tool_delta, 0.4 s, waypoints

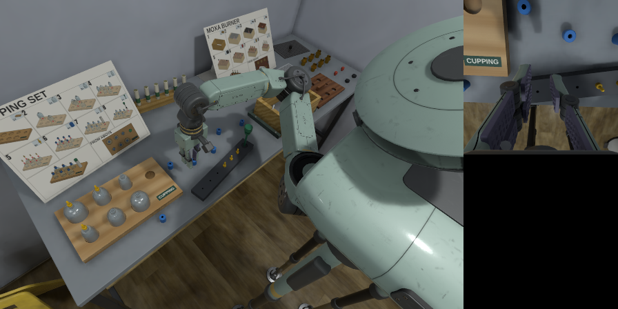R -57 667 490, -1 100 0, 70 1 72, 23. Base. Camera 1610, 9 79 61, 99 -11 0

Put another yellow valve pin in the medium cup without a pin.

R451614538499499500500
